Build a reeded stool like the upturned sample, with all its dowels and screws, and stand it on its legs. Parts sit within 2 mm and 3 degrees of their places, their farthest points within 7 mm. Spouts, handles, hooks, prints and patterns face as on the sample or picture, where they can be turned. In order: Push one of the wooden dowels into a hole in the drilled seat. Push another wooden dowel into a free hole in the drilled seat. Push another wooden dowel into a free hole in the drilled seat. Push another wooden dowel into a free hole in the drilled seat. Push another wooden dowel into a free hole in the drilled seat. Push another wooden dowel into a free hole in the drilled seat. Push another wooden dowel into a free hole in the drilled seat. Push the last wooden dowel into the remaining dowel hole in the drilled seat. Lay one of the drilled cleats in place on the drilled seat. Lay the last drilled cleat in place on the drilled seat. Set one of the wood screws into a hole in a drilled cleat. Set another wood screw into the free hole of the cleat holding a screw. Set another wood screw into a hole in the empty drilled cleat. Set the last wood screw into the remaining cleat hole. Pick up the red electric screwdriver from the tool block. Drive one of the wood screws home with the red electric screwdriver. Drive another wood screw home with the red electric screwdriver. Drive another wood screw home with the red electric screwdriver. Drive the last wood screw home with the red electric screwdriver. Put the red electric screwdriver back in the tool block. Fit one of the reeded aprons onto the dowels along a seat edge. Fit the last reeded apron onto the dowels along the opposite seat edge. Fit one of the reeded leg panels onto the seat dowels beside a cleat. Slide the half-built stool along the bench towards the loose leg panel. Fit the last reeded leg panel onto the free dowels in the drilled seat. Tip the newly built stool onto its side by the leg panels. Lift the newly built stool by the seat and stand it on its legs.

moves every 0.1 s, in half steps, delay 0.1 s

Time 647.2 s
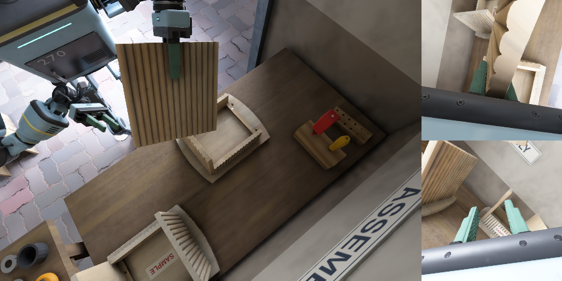C570 R407659319582500443467418453044e301668304 L473606329496576435445552565018e486593437

L542502532511466512500e499500513
L539498531511466512500e498496511
L539496531509468513500e498496511
L540498533509468513500e500502507
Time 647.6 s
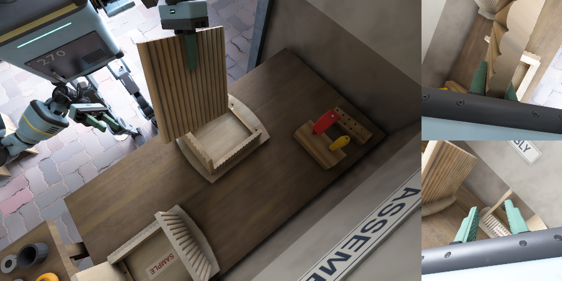C570 R407659319582500443467418453044e301668304 L482607336505582442425541552018e485592439

L540498533511468512500e502508503
L539498531511468512500
L541500530510466510500
L539498531510466510500
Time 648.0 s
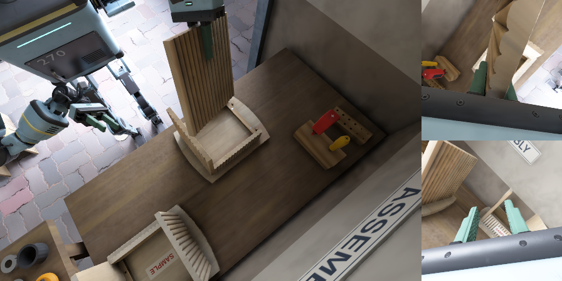C570 R407659319582500443467418453044e301668304 L491607343510587453411529534018e485592439

L537498532509468513500
L537498532509468513500
L539498531511466512500
L539496531511466512500
